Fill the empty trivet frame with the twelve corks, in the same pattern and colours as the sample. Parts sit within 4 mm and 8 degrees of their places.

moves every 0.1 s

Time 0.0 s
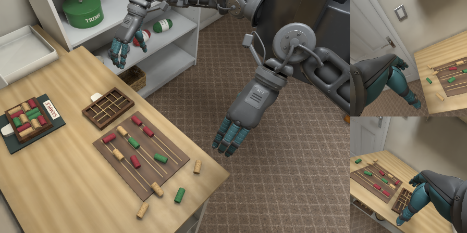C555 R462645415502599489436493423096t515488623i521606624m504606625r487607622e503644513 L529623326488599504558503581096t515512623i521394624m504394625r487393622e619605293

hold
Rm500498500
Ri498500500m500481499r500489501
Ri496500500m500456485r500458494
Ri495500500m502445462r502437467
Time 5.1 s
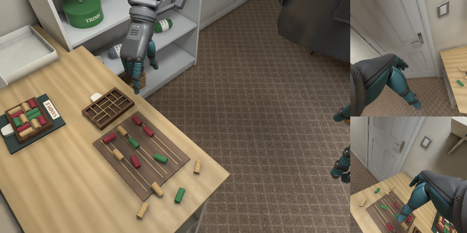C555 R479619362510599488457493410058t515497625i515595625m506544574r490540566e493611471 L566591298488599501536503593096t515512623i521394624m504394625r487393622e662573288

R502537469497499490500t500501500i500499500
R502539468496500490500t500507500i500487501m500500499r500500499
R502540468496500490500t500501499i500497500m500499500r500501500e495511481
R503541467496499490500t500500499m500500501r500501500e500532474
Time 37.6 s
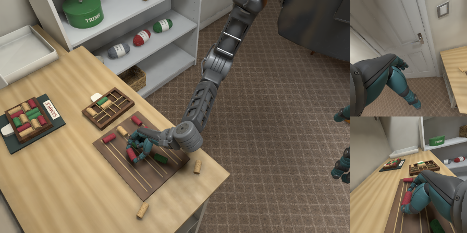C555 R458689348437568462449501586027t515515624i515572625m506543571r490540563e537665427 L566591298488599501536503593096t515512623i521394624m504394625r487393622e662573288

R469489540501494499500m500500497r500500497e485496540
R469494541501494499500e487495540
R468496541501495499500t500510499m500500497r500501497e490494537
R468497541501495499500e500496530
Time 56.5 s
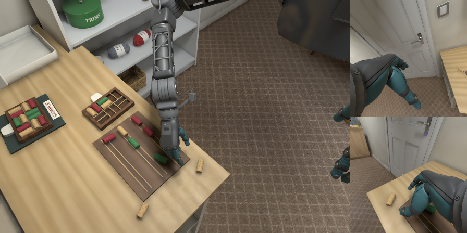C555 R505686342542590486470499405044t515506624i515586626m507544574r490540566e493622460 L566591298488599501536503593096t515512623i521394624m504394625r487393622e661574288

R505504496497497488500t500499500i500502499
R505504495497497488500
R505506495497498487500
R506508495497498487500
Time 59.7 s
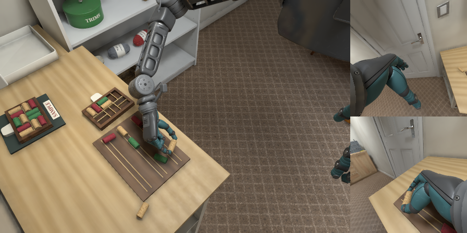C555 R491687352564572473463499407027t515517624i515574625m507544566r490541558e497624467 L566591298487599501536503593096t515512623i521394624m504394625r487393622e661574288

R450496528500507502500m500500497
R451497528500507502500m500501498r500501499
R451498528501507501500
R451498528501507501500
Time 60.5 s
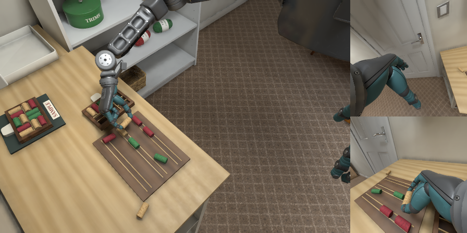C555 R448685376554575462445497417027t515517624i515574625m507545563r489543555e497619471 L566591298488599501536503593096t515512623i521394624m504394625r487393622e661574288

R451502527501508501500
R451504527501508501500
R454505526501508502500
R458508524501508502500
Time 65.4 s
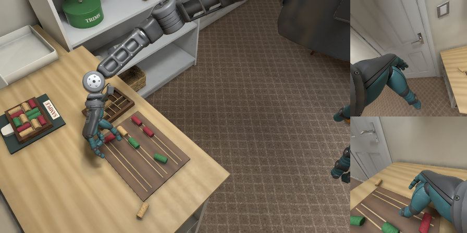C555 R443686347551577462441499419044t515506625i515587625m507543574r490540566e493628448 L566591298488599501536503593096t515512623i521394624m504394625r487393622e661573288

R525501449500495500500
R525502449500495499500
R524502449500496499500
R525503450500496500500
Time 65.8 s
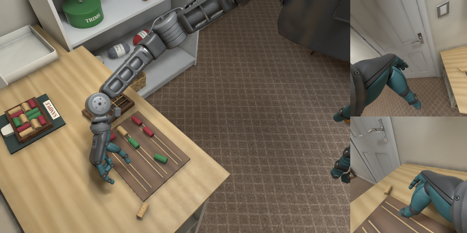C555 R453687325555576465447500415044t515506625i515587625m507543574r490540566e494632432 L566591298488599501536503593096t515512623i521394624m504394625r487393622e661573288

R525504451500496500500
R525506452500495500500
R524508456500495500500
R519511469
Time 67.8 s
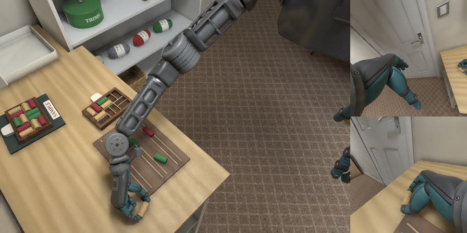C555 R470699301558576470454500411030t515514625i515574626m507543574r490540566e502635405 L566591298488599501536503593096t515512623i521394624m504394625r487393622e661574288

R500498500t501509499i501492499m500500498r500500497
R499490502t501511499i501491499m500500497
R497482508500501500500t500511499i501490498m500500497r500500497
R493479522500502500500t500511499i501489498m500500497r500500497
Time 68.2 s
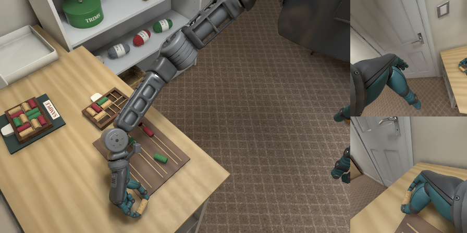C555 R469694303557576469453500412027t515516624i515573625m507543571r490540563e500635410 L566591298488599501536503593096t515512623i521394624m504394625r487393622e661574288

R490481537500502500500m500500497
R487486547500503499500m500500497r500500497
R485489550500504499500
R485493551500503499500m500500497r500501497
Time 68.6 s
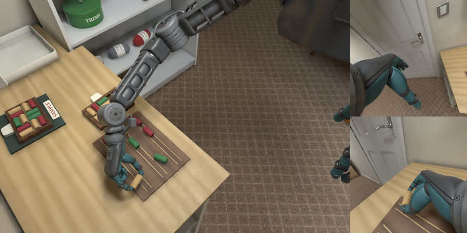C555 R464688323556576467449500414027t515516624i515572625m507543567r490541559e495634432 L566591298487599501536503593096t515512623i521394624m504394625r487393622e661574288

R485494552500503499500e493487547
R485495552500503499500m500500497r500501498
R484496552500503499500
R485498552501503499500
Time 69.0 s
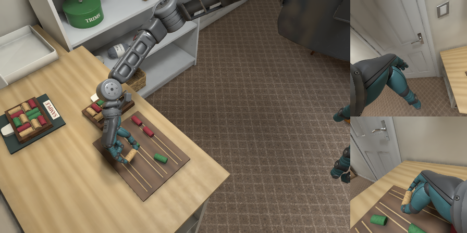C555 R458686342555576465445500416027t515516624i515572625m507543564r490542557e493628451 L566591298487599501536503593096t515512623i521394624m504394625r487393622e661574288

R485497552501503499500m500501499r500501499
R484497552500503500500
R484498552500503500500
R485500552500503499500
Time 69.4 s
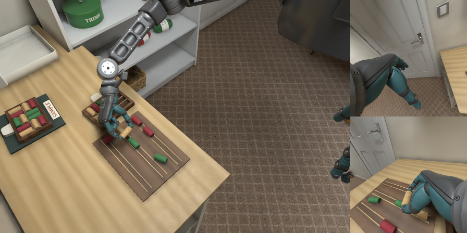C555 R451685367553576462441501419028t515516624i515572625m507544563r490543556e495620466 L566591298487599501536503593096t515512623i521394624m504394625r487393622e661574288

R485499552500503499500e503477526
R485500552501503499500
R485500551501503499500e509489522
R486503552500504499500e514501522
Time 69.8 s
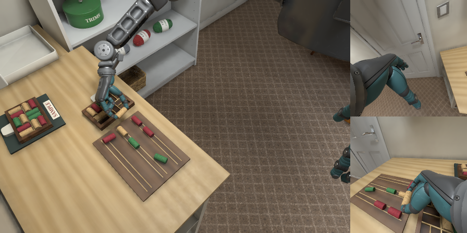C555 R445685388552575460437502422028t515516624i515572625m507544563r490543556e497612477 L566591298487599501536503593096t515512623i521394624m504394625r487393622e661574288

R487505553500504499500
R486506550501504499500
R487507544501504500500
R492512530
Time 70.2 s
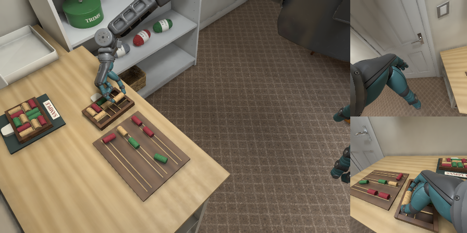C555 R440687408550576457433502426028t515516624i515572625m507544563r490543556e503614483 L566591298487599501536503593096t515512623i521394624m504394625r487393622e661574288

R496514516500501500500
R498509505
hold
hold
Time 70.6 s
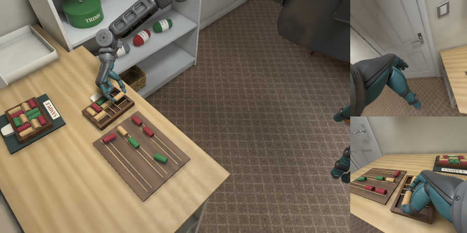C555 R439691411549575457432502427028t515516624i515572625m507544563r490543556e504617483 L566591298488599501536503593096t515512623i521394624m504394625r487393622e661574288

R500501500
hold
hold
R500502498500501499500
R499505497
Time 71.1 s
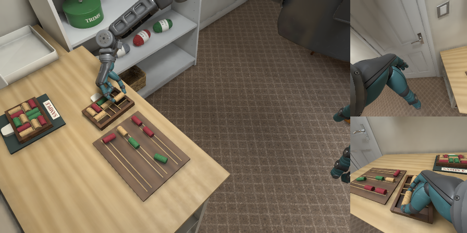C555 R439691410550575456432503427028t515516624i515572625m507544563r490543556e504617483 L566591298488599501536503593096t515512623i521394624m504394625r487393622e661574288

R499508498500501500500
R500510499
R500508500
R500505500
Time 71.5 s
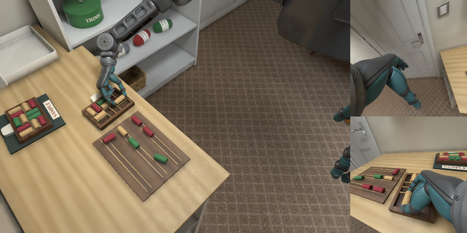C555 R439695410549575456431503427028t515516624i515572625m507544563r490543556e504620481 L566591298488599501536503593096t515512623i521394624m504394625r487393622e661574288

R500502500
hold
hold
hold
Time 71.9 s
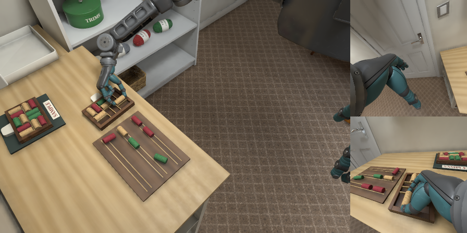C555 R439695410549575456431503427028t515516624i515572625m507544563r490543556e504620481 L566591298488599501536503593096t515512623i521394624m504394625r487393622e661574288

hold
Rt501508499i501492499m500501500
Rt500502500i500498500m500501500
Rt500499500i500501500m500499500
Rt500496500i500503500m500499500
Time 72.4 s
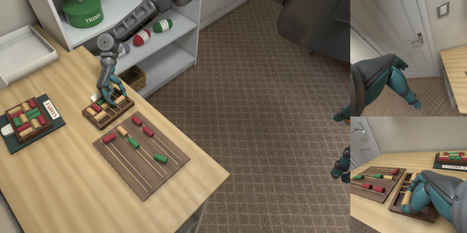C555 R439695410549575456431503427029t515515625i515574626m507545563r490543556e504620481 L566591298488599501536503593096t515512623i521394624m504394625r487393622e661574288

Rt500495500i500506500m500499501
Rt500488500i500514500m500499505r500498505
Rt500493500i500511500m500499507r500497506
Rt500497500m500500506r500498506
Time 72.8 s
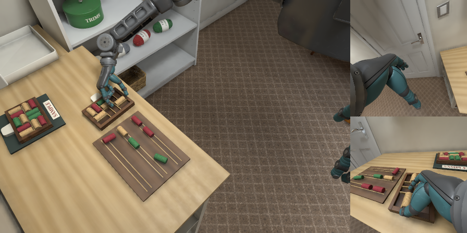C555 R439695410549575456431503427044t515505625i515586626m507543568r490540560e504620481 L566591298488599501536503593096t515512623i521394624m504394625r487393622e661574288

R500497500m499501506r500500505
R500488500e498488505
R500477500501501500500r500500503e500481511
R503465497504504499500m500500501e505479518
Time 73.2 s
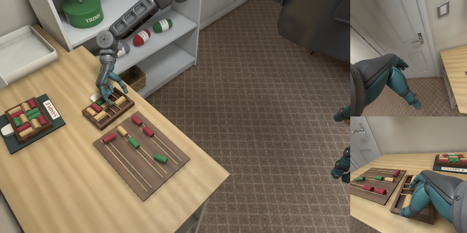C555 R439690410549575456431503428045t515506625i515587626m506544574r490540565e503616483 L566591298487599501536503593096t515512623i521394624m504394625r487393622e661574288

R507460495506506498500e512483522
R511463493509510497500e513486521
R512470492510513496500e515490519
R513477491509515496500e513492515
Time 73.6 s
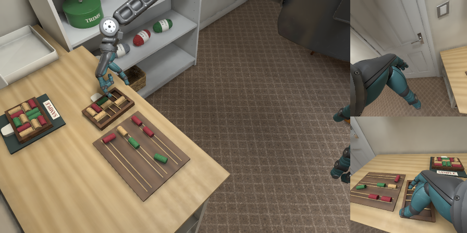C555 R443676407547579460422515439045t515506625i515587626m506544574r490540566e509610492 L566591298488599501536503593096t515512623i521394624m504394625r487393622e661574288

R513484490508517496500e511493512
R514489490506518496500e510496510
R514492491504518496500e511501509
R515495492503518497500e513506508
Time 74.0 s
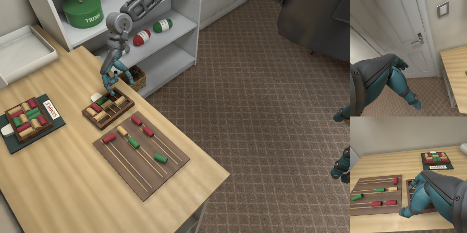C555 R449670403541580456411524462045t515506625i515587626m506544574r490540566e514608497 L566591298488599501536503593096t515512623i521394624m504394625r487393622e661574288

R514497492502519498500e514510507
R514499492501519498500e515516505
R513501493500519499500e516521503
R513502492499519501500e517524501
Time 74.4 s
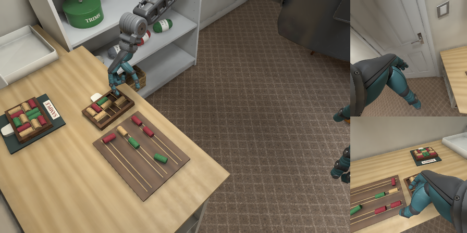C555 R453669400531580449405527485045t515506625i515587626m506544574r490540566e520614499 L566591298488599501536503593096t515512623i521394624m504394625r487393622e661574288

R513503492499519502500e519528499
R512504493499519503500e520532495
R511505493499519503500e518529493
R511507493499518504500
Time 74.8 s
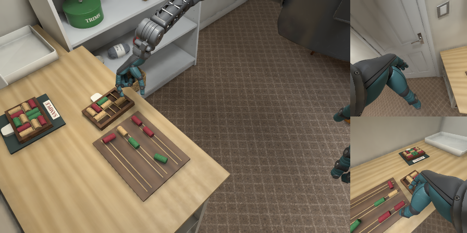C555 R458671396511580441404523515045t515506625i515587626m506544574r490540566e528627497 L566591298488599501536503593096t515512623i521394624m504394625r487393622e661573288

R511508493500518505500
R510509494500518506500
R509509493500518506500e510524487
R509511493500518507500e509524485
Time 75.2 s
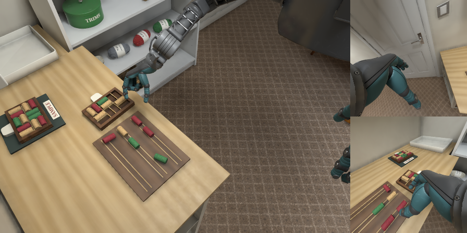C555 R462675394489580441410516539045t515506625i515587626m506544574r490540566e534637492 L566591298488599501536503593096t515512623i521394624m504394625r487393622e661574288

R508512494500517507500e509524482
R507514494500517507500e510525479
R506516494501517507500e509525476
R505519493501517508500e509525474
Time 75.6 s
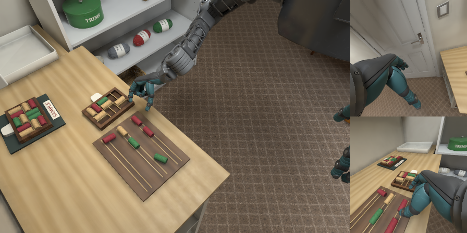C555 R464680392469578446420508559045t515506625i515587626m506544574r490540566e537647484 L566591298488599501536503593096t515512623i521394624m504394625r487393622e661574288

R503522493502515507500e508523473
R501522493501510505500e506516479
R498520495
R498513498
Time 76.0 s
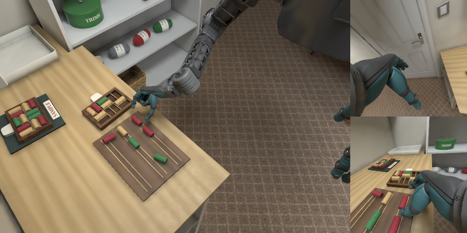C555 R464690389453576455432501573045t515506625i515587626m506544574r490540566e540654475 L566590298488599501536503593096t515512623i521394624m504394625r487393622e661573288

hold
hold
hold
R498505498501501500500t500504500i500497500
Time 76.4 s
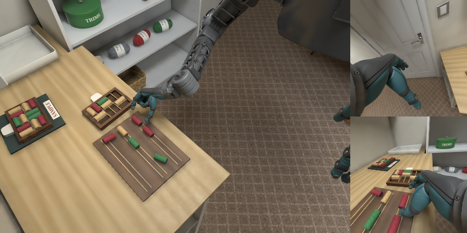C555 R463691389453576455431501573044t515506625i515587626m506544574r490540566e540655475 L566591298488599501536503593096t515512623i521394624m504394625r487393622e661574288

R495510496
R494512494500501500500i500497500
R494511494500501500500t500503500i500496500
R495509496t500503500i500496500
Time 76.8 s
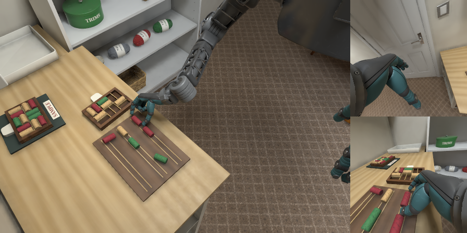C555 R461696387452576456433500574038t515511625i515583626m506544574r490540566e540656471 L566591298488599501536503593096t515512623i521394624m504394625r487393622e661574288

R497505497t500503500i500496500
R499502499t500503500i500495500
Rt500503500i500495500
Rt500503500i500495500
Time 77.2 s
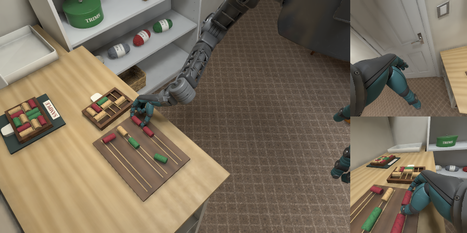C555 R460697386452576456433500574031t515514625i515577626m506544574r490540566e539657470 L566591298488599501536503593096t515512623i521394624m504394625r487393622e661574288

Rt500504500i500494500
Rt500504500i500494500
R499499500t501500500i500498500
R499491501t501505499i501494499m500500499r500500499e495497503
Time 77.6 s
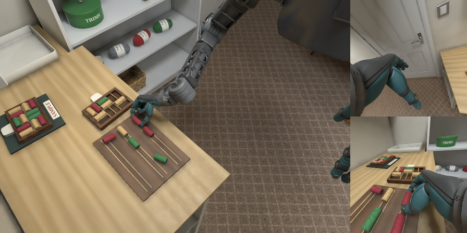C555 R460696386452576456433500574029t515515625i515574626m506543574r490540566e539657470 L566591298488599501536503593096t515512623i521394624m504394625r487393622e661574288

R497481503t501510499i501490498m500500497r500500497
R487475513499499500500t500511499i501490498
R477476525498499499500t500512499i501489498m500500497r500500497
R468482534497498498500t500512498m500500497r500500497e493481526
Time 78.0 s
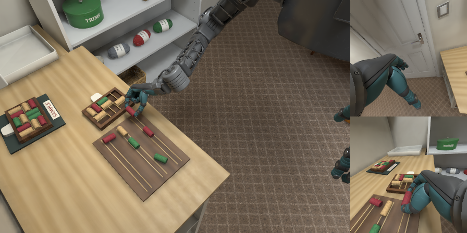C555 R454687393454576454432503573027t515516625i515573626m506544570r490540563e537653475 L566591298488599501536503593096t515512623i521394624m504394625r487393622e661574288

R464490537497498498500m500500497e493479526
R462496539497498498500t501511498m500500497r500500497e495480524
R463500539497498498500e498482520
R466506537497498498500m500500497r500501497e498484516
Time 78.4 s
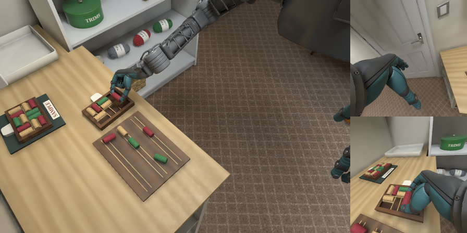C555 R439685409458575449429508570027t515516624i515573626m506544567r490540559e535645485 L566591298487599501536503593096t515512623i521394624m504394625r487393622e661574288

R470510533497498498500e497487512
R480515521498498499500m500500497r500501498
R491516510
R498512502
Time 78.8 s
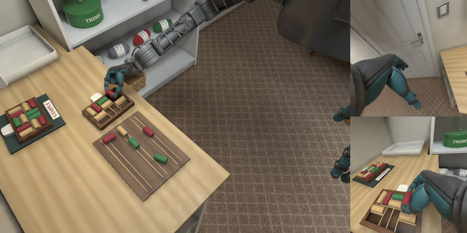C555 R432691417460574446428511568027t515516624i515573626m506544564r490541557e534642488 L566591298488599501536503593096t515512623i521394624m504394625r487393622e661574288

Rm500501499r500501499
hold
hold
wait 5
R500501499500500499500
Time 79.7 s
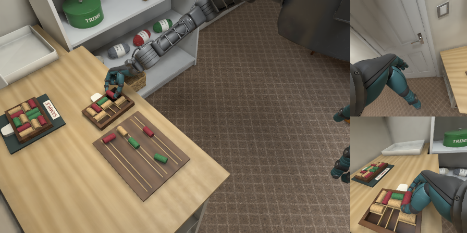C555 R431692417460574446428511569027t515516624i515573626m506545563r490542556e535643488 L566591298488599501536503593096t515512623i521394624m504394625r487393622e661574288

R499503498499500499500
R498505498
R499506499
R500504500
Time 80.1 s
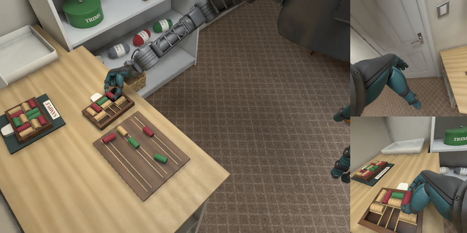C555 R431693416460574446428512569027t515516624i515573626m506545563r490542556e534643487 L566591298488599501536503593096t515512623i521394624m504394625r487393622e661574288

R500503500
hold
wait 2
Rt500506499i500494499
Rt501500500i500499500
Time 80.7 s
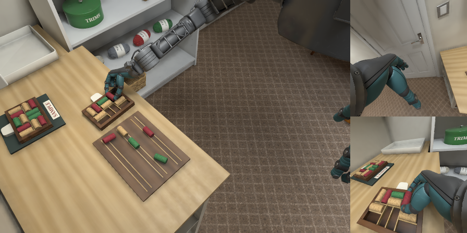C555 R431694416460574446428512569028t515516624i515573626m506545563r490542556e534644486 L566591298488599501536503593096t515512623i521394624m504394625r487393622e661574288

Rt500498500i500502500
Rt500496500i500504500
Rt500490500i501513500m500499503r500499502
Rt500490500i500513500m500499506r500499505
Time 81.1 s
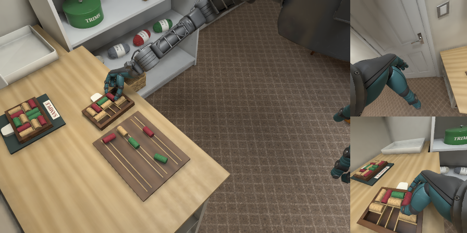C555 R431694416460574446428512569036t515511624i515579626m506544563r490542556e534644486 L566591298488599501536503593096t515512623i521394624m504394625r487393622e661574288

Rt500495500i500509500m500500506r500498506
Ri500502500m500500506r500499506
R500494500t500501500m500500505r500499505
R501485498m500500504r500500503e496494505
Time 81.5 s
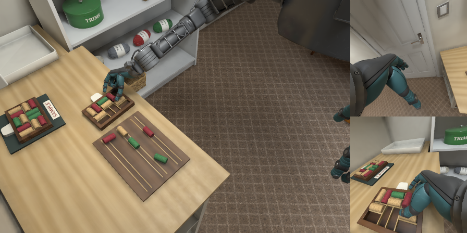C555 R431693416460574446428512569045t515506624i515587626m506544572r490540564e534643487 L566591298488599501536503593096t515512623i521394624m504394625r487393622e661574288

R507480489r500500502e496496502
R516480475501501501500e497503494
R524485463502502502500m500500501e498511486
R527491457502502503500e497516480
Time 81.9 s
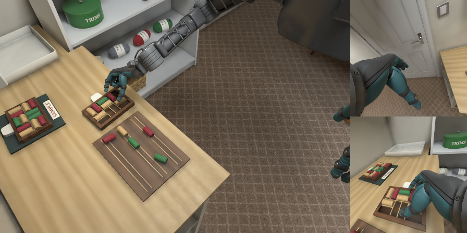C555 R437686407458574447429510570044t515506624i515587626m506544574r490540566e533644485 L566591298488599501536503593096t515512623i521394624m504394625r487393622e661573288

R528497455502501503500e496518475
R528501454503501503500e496519471
R526504455503502503500e496519468
R522508457502502503500e497518466
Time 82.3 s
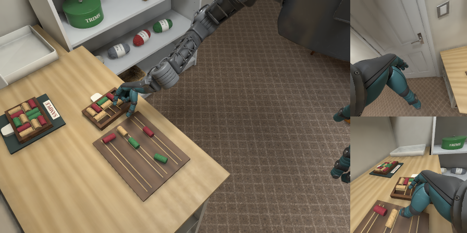C555 R448686388454574452431504572044t515506624i515587626m506544574r490540566e531652473 L566591298488599501536503593096t515512623i521394624m504394625r487393622e661574288

R515511465502501502500
R505513477
R499511488
hold
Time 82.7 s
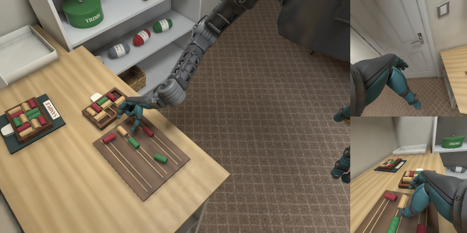C555 R451690378452574454431501573044t515506624i515587626m506544574r490540566e531657463 L566591298488599501536503593096t515512623i521394624m504394625r487393622e661574288

hold
R500500500500500500500
R500500500
hold
R499503499t500505500i500497500
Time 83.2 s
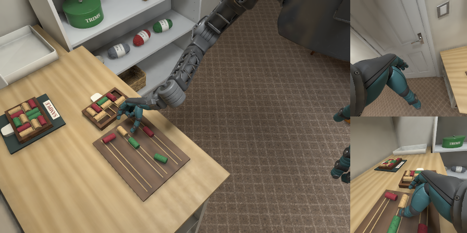C555 R451691377452574454431501573044t515506624i515587626m506544574r490540566e531657463 L566591298488599501536503593096t515512623i521394624m504394625r487393622e661574288

R496508496500501501500
R494511494t500505500i500497500
R494512493t500504500i500497500
R495510495t500504500i500496500
